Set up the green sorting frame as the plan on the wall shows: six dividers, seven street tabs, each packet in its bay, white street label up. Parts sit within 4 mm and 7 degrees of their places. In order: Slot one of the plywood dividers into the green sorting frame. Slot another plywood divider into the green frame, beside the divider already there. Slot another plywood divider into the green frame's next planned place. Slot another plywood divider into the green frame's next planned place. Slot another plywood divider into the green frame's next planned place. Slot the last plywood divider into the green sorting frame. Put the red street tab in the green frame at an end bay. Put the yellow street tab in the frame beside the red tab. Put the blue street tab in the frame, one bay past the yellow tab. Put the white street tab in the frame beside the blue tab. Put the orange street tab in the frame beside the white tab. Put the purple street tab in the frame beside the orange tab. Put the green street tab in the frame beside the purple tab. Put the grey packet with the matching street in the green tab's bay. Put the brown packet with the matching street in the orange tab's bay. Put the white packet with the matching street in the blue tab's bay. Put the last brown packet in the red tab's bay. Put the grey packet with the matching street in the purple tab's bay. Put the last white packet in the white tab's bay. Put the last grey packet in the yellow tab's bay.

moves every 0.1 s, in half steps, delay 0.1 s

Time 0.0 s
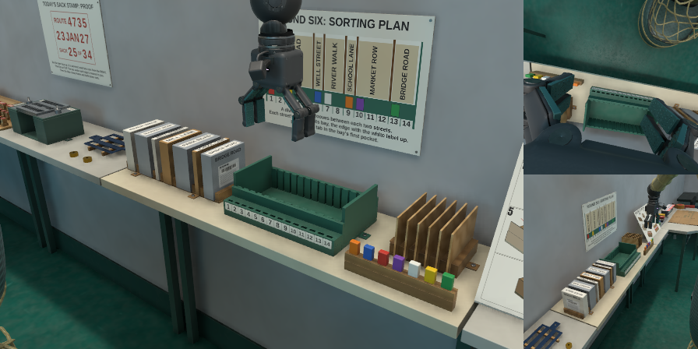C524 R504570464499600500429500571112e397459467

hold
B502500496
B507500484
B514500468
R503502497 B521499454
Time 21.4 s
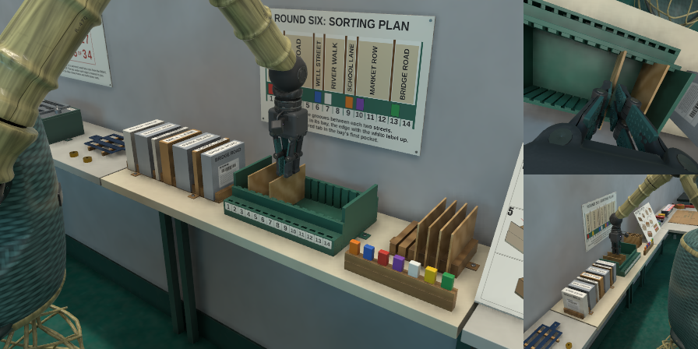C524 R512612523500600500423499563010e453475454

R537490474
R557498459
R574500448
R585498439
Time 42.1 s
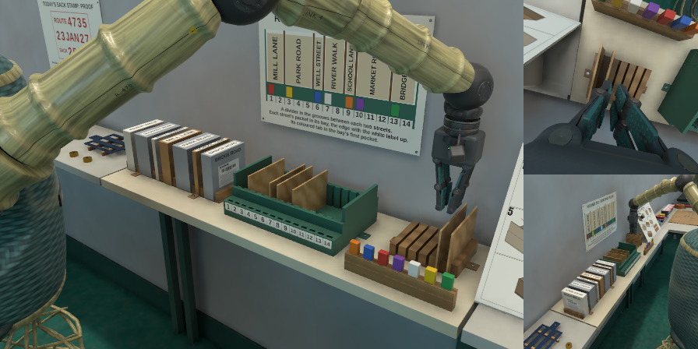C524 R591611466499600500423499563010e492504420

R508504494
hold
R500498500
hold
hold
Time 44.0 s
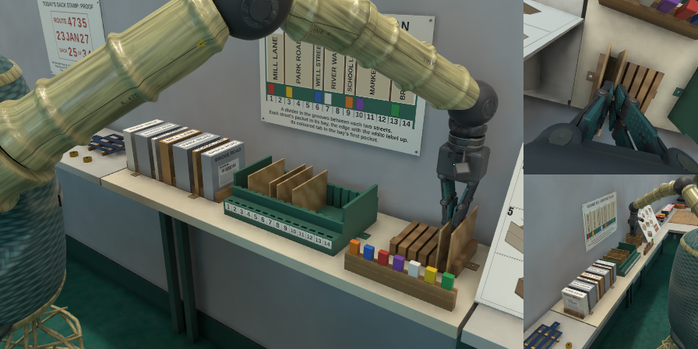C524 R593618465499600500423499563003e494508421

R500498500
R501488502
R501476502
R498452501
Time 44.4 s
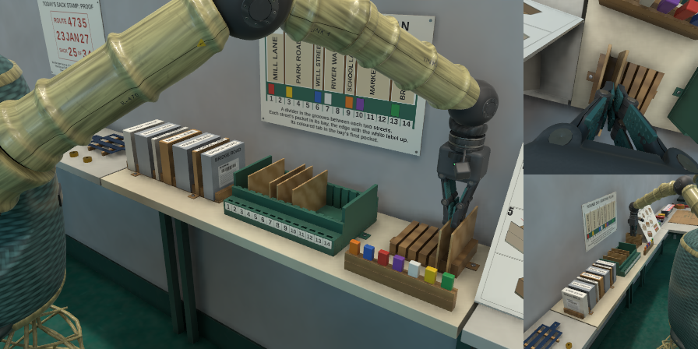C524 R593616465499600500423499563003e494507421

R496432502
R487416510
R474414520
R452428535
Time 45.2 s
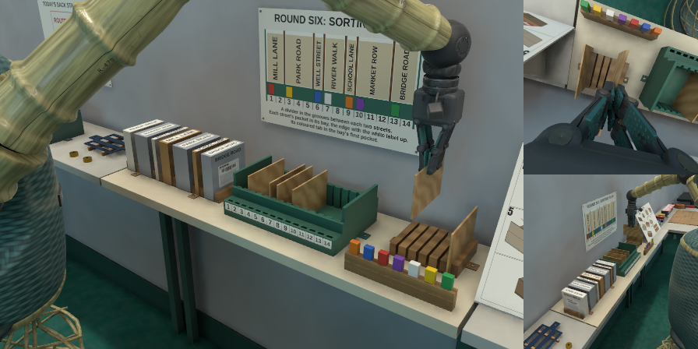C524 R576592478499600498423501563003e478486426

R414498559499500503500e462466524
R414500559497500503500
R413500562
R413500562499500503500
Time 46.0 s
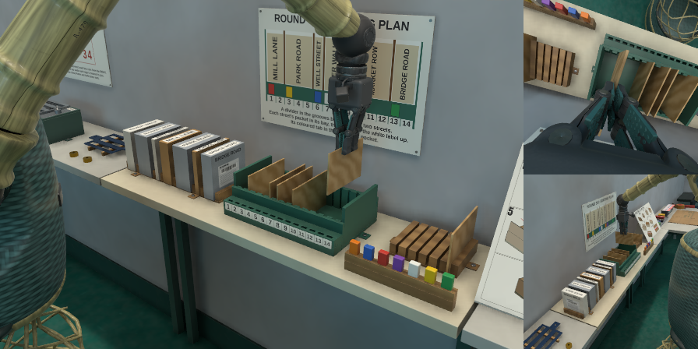C524 R539592504497600496423501563003e459474441

R453536533
R475536517
R490526506
R496514502
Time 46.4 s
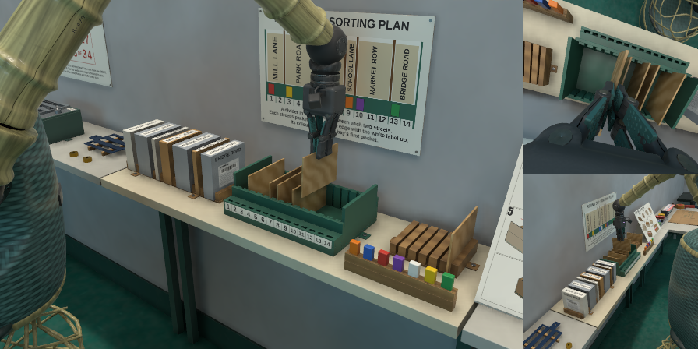C524 R530599510496600495423501563003e458475446

hold
hold
hold
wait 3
R500502500
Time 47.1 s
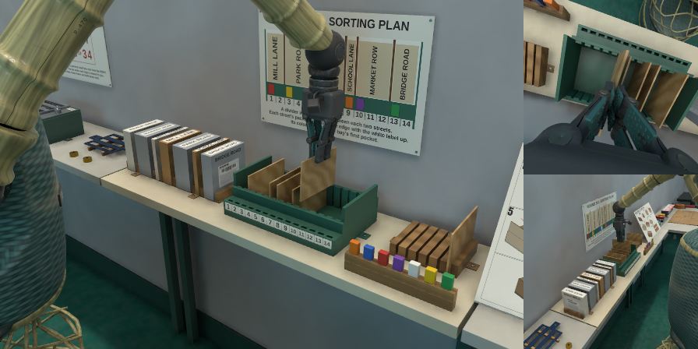C524 R530600510496600495423500563003e458475446

R501506502
R501514502501500502500
R500518500
R501514502
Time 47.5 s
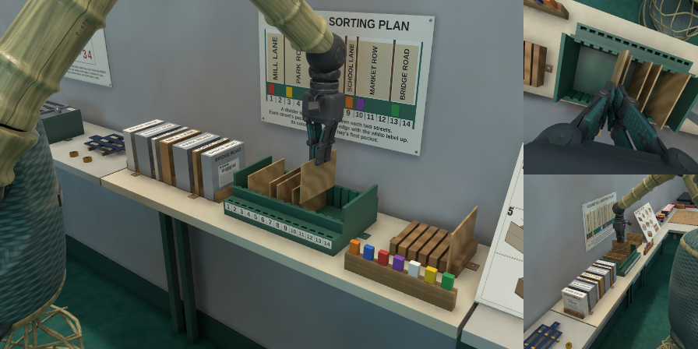C524 R530603510495600495423500563003e460476446

R501510502501500497500
R497512499504500494500
R495520493508500492500
R496532495507500495500
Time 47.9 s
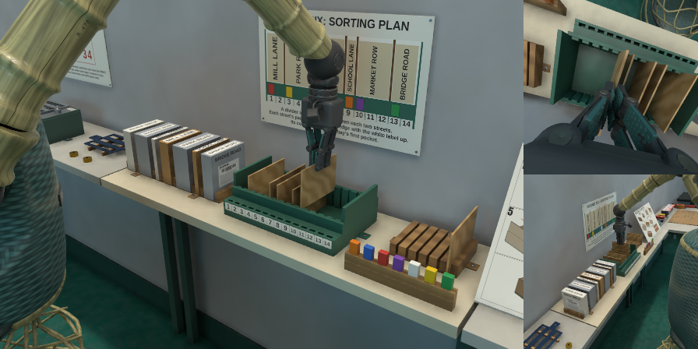C524 R529606510499600498423500563003e460476446

R497542497
R497546499
R500538500
R499524498
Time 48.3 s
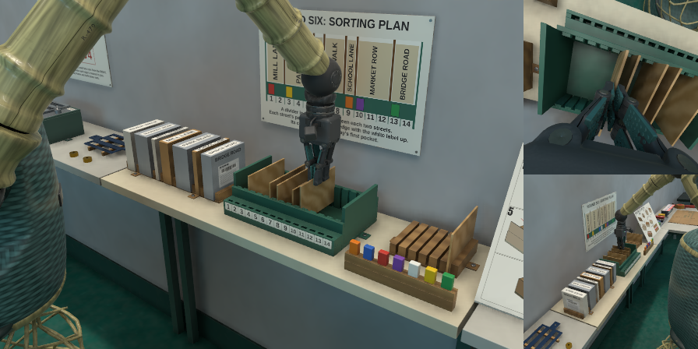C524 R529615510499600499423500563003e463479448

R499514498
R500506500
hold
hold
R500500500500500500510
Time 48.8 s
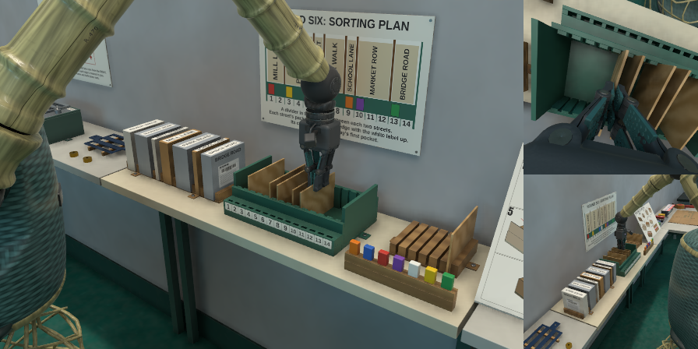C524 R529617509500600499423500563003e463480448

R500500500500500500504
hold
hold
hold
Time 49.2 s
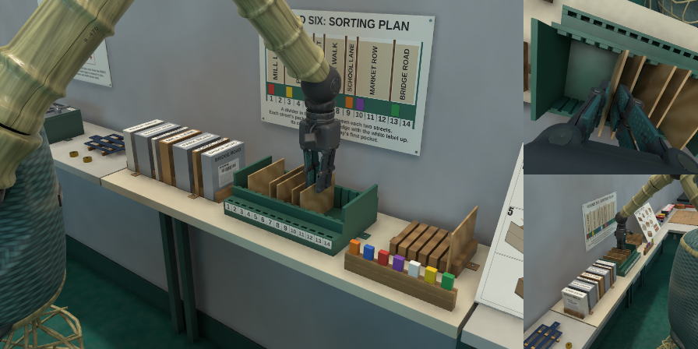C524 R529617509499600499423500563016e463480448

hold
hold
hold
R500494500
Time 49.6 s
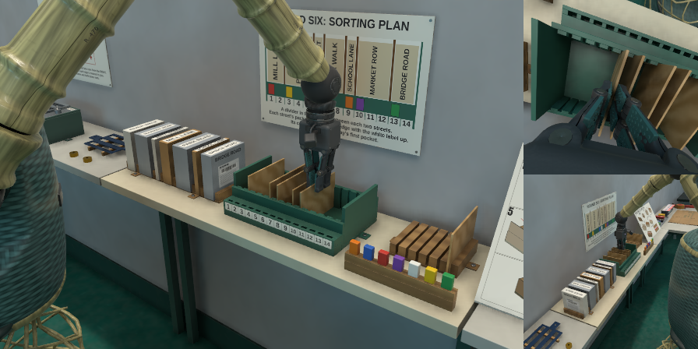C524 R529617509499600499423500563010e463480448

R500484500
R500474500
R500468500
R510472494
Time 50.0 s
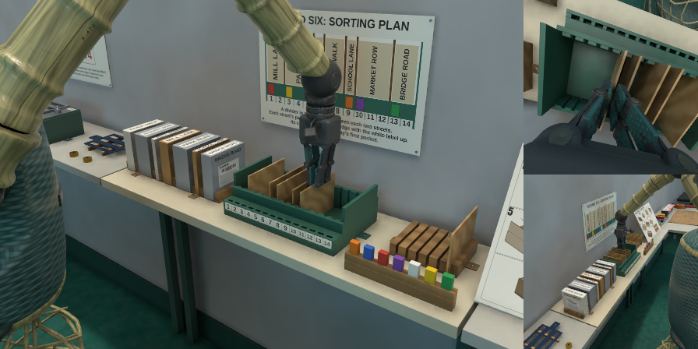C524 R529612509500600499423500563010e461478446

R527482482
R547494467
R565498453
R575500447
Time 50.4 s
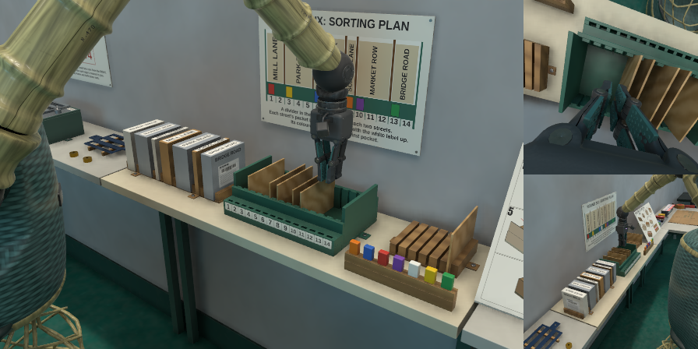C524 R539610503499600499423500563010e466479441

R580500443
R583500440
R584500441
R584500441
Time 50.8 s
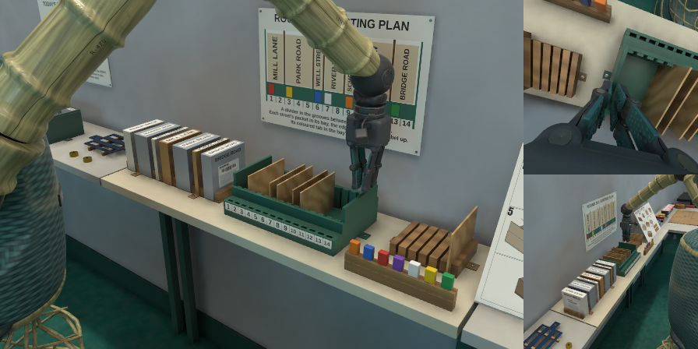C524 R557610490499600500423499563010e475486433

R584500441
R584500441
R584500441
R584498441
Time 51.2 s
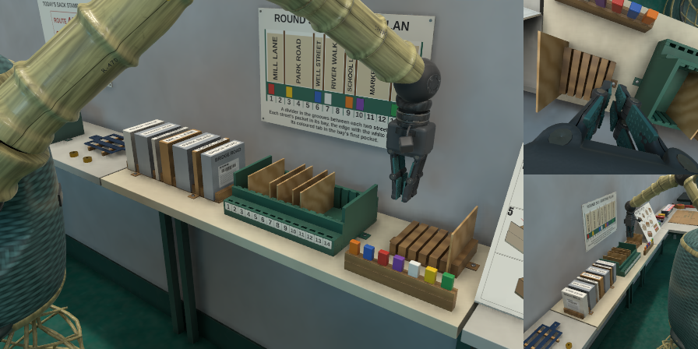C524 R576610477499600499423499563010e484494426

R582500442e540546466
R577500444
R567502453
R549502467
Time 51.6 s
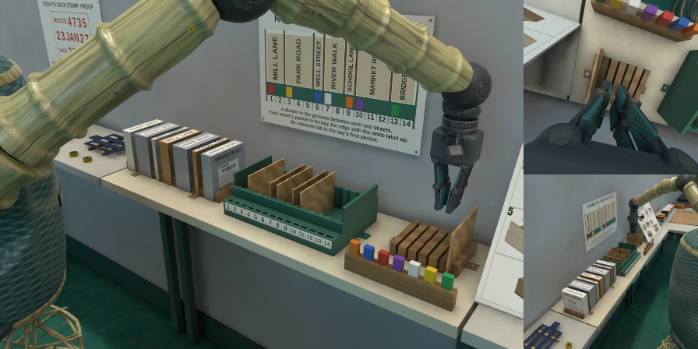C524 R593610465499600500423499563010e492504420

R529506481
R513506490
R506502498
hold
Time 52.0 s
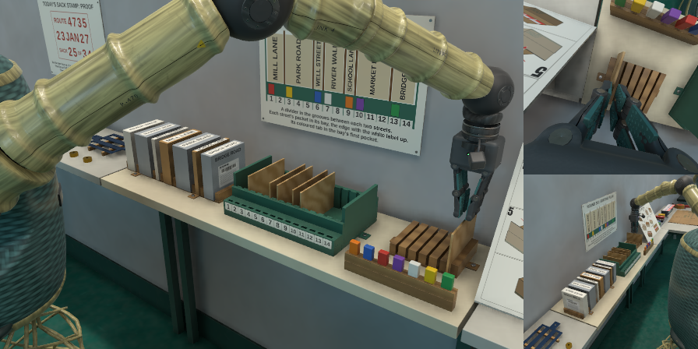C524 R597611462499600500423500563010e495508419

hold
hold
hold
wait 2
R500506500
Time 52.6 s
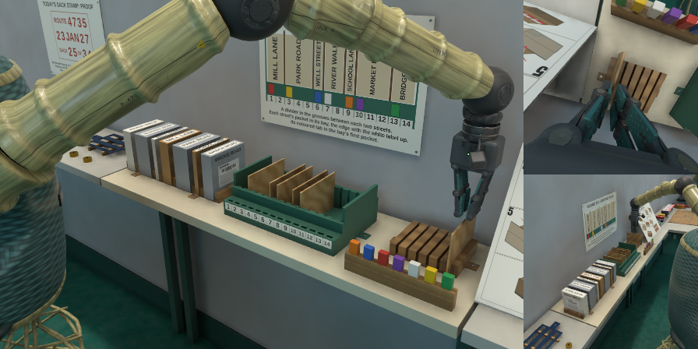C524 R597611462499600499423500563010e495508419

R500512500
R500520500
R498526501
R498524501
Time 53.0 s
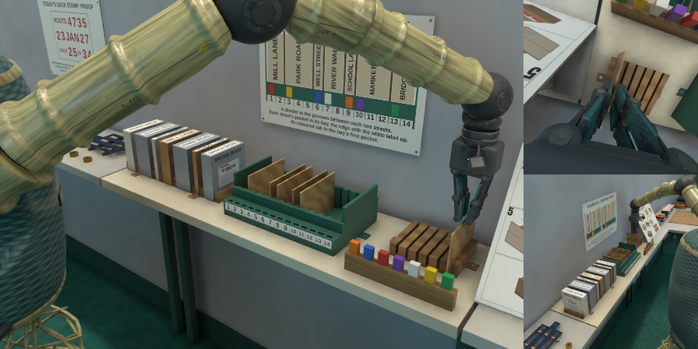C524 R597615462499600499423500563010e496509420

R500518500
R500508500
R498502501502500499500
R498498501502500499490
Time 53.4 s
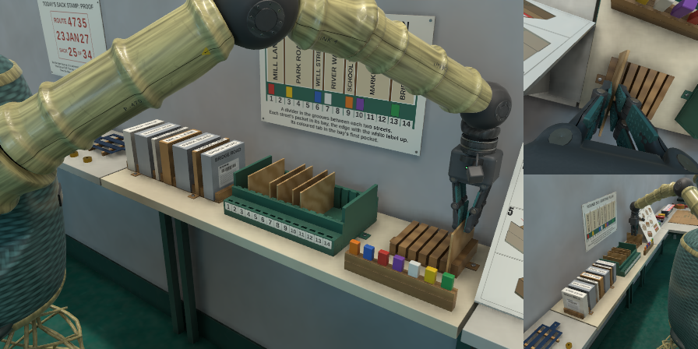C524 R597618462499600500423500563010e496511419

hold
hold
hold
R500496500
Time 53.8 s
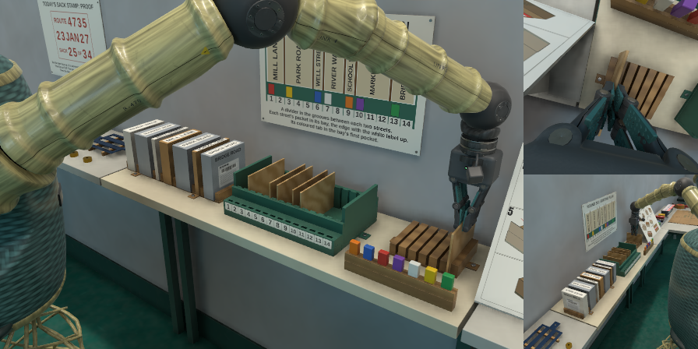C524 R597618462500600500423500563003e496510419

R500488500
R500474500
R498450501
R497430503
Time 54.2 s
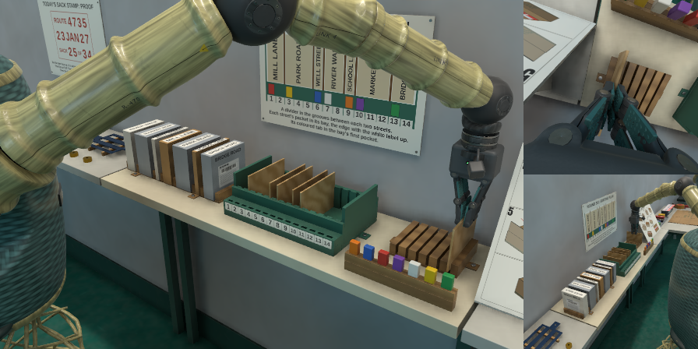C524 R597614462500600500423499563003e495509419

R487414510
R472410520498500501500
R450424536
R431444548497500503500
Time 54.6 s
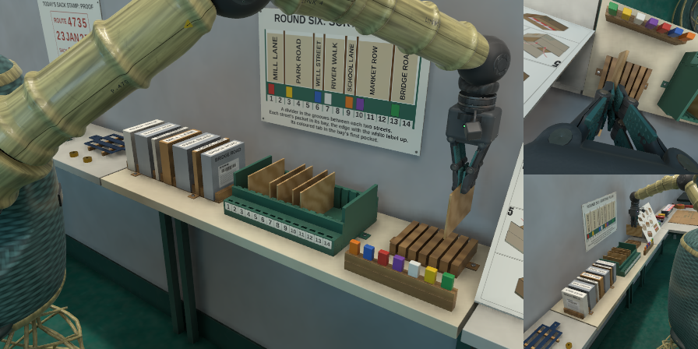C524 R591594466500600500423500563003e487497420

R420468557497500503500
R413486562497500503500
R411496563497500503500
R413498562
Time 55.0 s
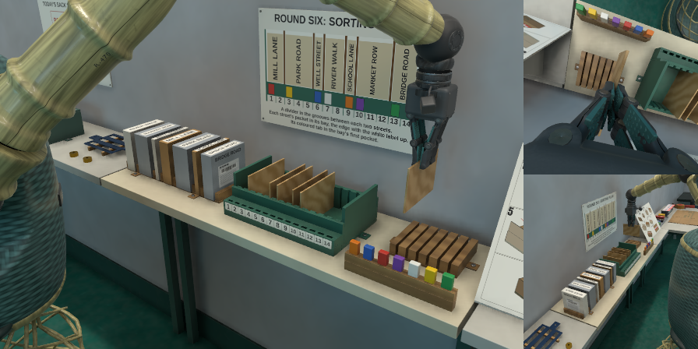C524 R573590479498600497423500563003e477486426

R411500563497500503500
R411500561e459470528
R411506561499500503500
R416514559499500503500
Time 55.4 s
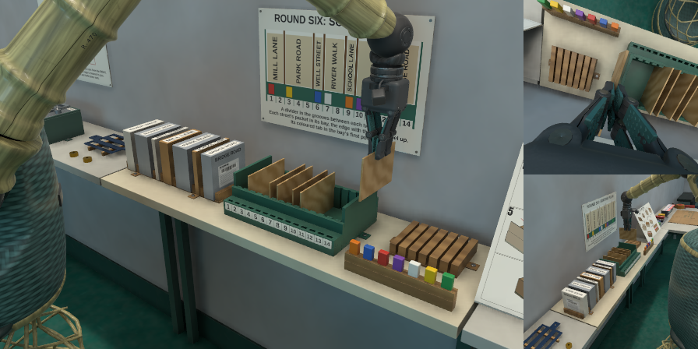C524 R553591492497600496423501563003e467478433

R433530547499500503500
R453542533
R476540516499500503500
R493528505
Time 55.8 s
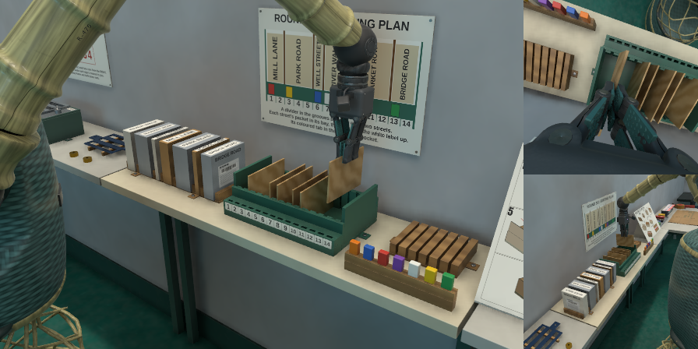C524 R543598500496600495423500563003e464478439

R498514501
hold
R500500500
R500500500
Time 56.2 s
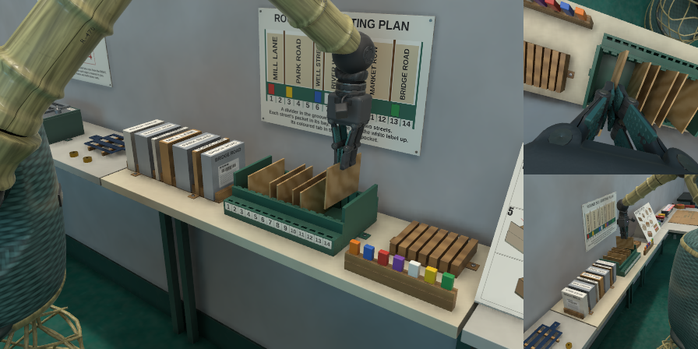C524 R542600500496600495423500563003e465478440

hold
hold
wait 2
R500502500
R499506498502500499500
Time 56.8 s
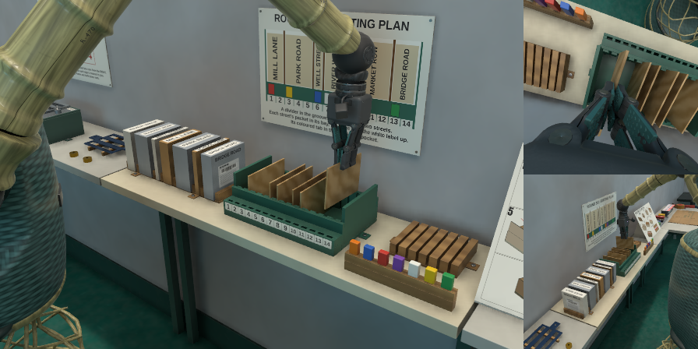C524 R542600500496600495423500563003e465479440

R499512498
R500516500
R502514504
R502510504501500497500
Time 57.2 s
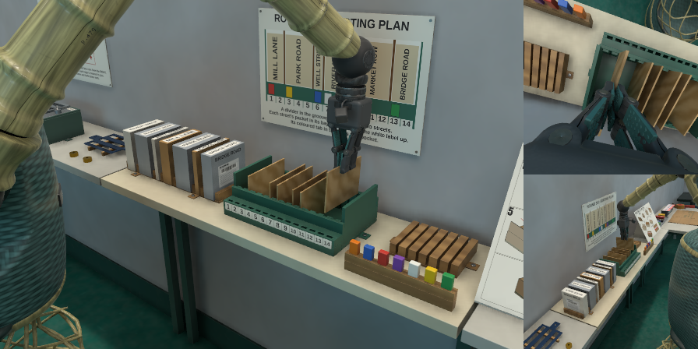C524 R542603500496600495423500563003e466480440

R499512498506500493500
R495518493508500492500
R496532495507500495500
R497544497
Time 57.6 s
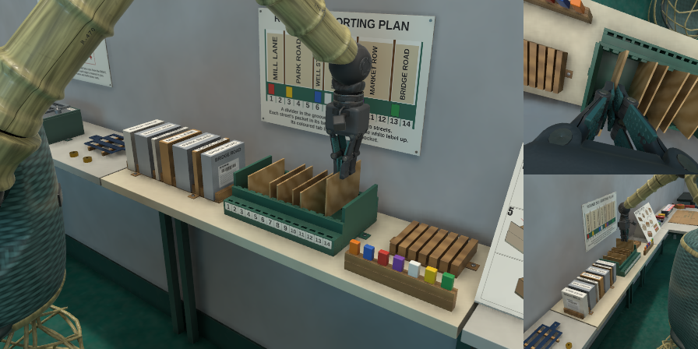C524 R542607499500600499423500563003e467479438

R497546499
R498538501
R497524499
R500514500
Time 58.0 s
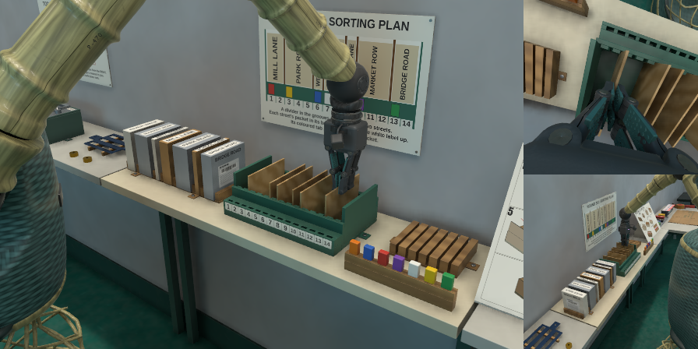C524 R542616499500600500423500563003e469482440

R500506500
hold
hold
hold
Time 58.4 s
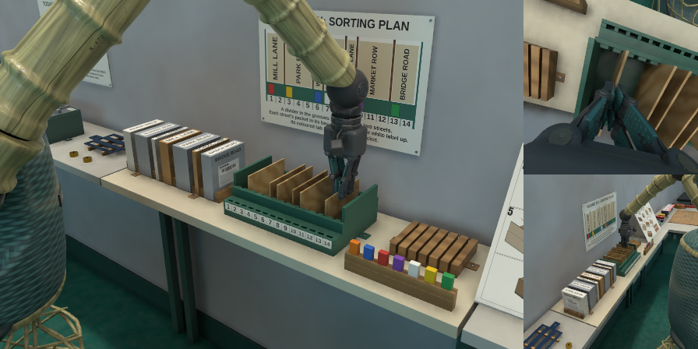C524 R542617499500600500423500563003e470483440

hold
R498500501500500500510
R498500501500500500504
hold
hold
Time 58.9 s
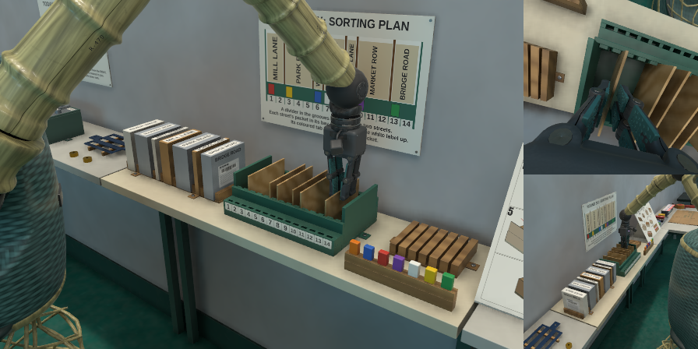C524 R541617499500600500423500563010e470483440

R500492500
R500482500
R500472500
R500470500
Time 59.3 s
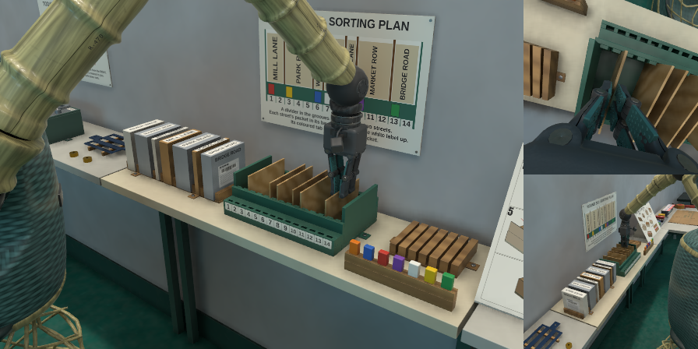C524 R542615499500600500423500563010e468481439

R502476495502496499500
R504486488504488500500
R505494476507480501500
R508498466510474502500
